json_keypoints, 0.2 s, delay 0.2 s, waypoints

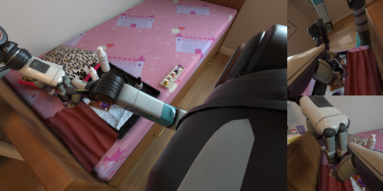R 513 -112 191, 36 63 -69, 89 -46 4, 22, tips 15 29 121, 25 67 123, 6 65 122, -8 28 64, -17 31 57. L 513 -108 236, 6 3 -100, 82 56 7, 12, tips 15 -33 122, 24 -61 123, 6 -59 123, -8 -29 70, -16 -30 61. Camera 117 -58 614, 36 -47 -81, -79 -61 0
{"right": {"points": [469.4, -187.6, 273.5, 494.0, -102.3, 190.0, 531.5, -121.8, 191.9], "thumb": [14.7, 28.9, 121.3], "index": [24.8, 67.3, 122.9], "middle": [5.9, 64.9, 122.5], "ring": [-7.7, 28.3, 64.0], "little": [-17.0, 31.0, 56.6]}, "left": {"points": [505.1, -110.5, 355.6, 525.9, -98.4, 237.0, 499.2, -116.6, 234.9], "thumb": [14.9, -32.5, 121.8], "index": [23.6, -60.7, 122.5], "middle": [5.9, -59.2, 123.2], "ring": [-8.1, -29.0, 70.4], "little": [-16.2, -29.7, 61.0]}}

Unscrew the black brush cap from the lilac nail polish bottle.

{"right": {"points": [469.2, -188.4, 273.5, 501.0, -106.6, 190.6, 524.9, -119.4, 191.6], "thumb": [18.2, 52.9, 112.1], "index": [21.8, 52.6, 119.5], "middle": [6.0, 53.6, 117.5], "ring": [-7.8, 28.3, 62.9], "little": [-16.5, 31.0, 57.5]}, "left": {"points": [506.0, -111.2, 355.9, 521.0, -102.6, 236.7, 504.5, -113.9, 235.5], "thumb": [16.9, -51.0, 114.8], "index": [22.4, -51.7, 120.5], "middle": [5.7, -48.7, 118.6], "ring": [-8.0, -28.2, 65.4], "little": [-15.8, -30.2, 59.0]}}
